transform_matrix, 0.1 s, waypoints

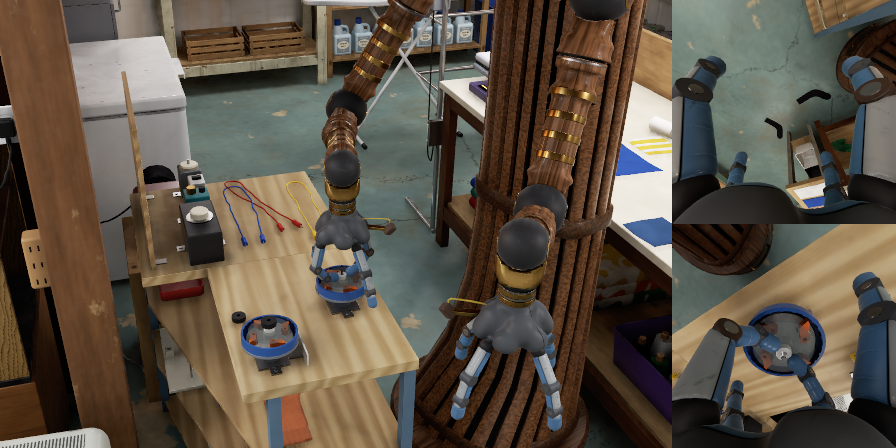R 526 -25 74, 0 0 -100, 100 -4 0, 21, tips 0 -20 162, 121 0 175, -1 21 162, -121 0 175. L 586 542 178, 0 0 -100, 0 -100 0, 195, tips 0 110 179, 110 0 179, 0 -110 179, -110 0 179. Base. Camera 1429 1243 1089, -50 -72 -49, -82 58 -1
right matrix: 0.043 0.999 0.000 0.526 0.999 -0.043 0.000 -0.025 0.000 0.000 -1.000 0.074; gripper: 0.021; thumb: 0.000 -0.020 0.162; index: 0.121 0.000 0.175; middle: -0.001 0.021 0.162; ring: -0.121 0.000 0.175
left matrix: 1.000 0.000 -0.003 0.586 0.000 -1.000 -0.002 0.542 -0.003 0.002 -1.000 0.178; gripper: 0.195; thumb: 0.000 0.110 0.179; index: 0.110 0.000 0.179; middle: 0.000 -0.110 0.179; ring: -0.110 0.000 0.179
base: 0.000 0.000 0.000

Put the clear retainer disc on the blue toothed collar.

right matrix: 0.043 0.999 0.000 0.527 0.999 -0.043 0.000 -0.025 0.000 0.000 -1.000 0.074; gripper: 0.026; thumb: 0.000 -0.023 0.162; index: 0.121 0.000 0.174; middle: -0.001 0.025 0.163
left matrix: 1.000 0.000 -0.002 0.586 0.000 -1.000 -0.001 0.542 -0.002 0.001 -1.000 0.178
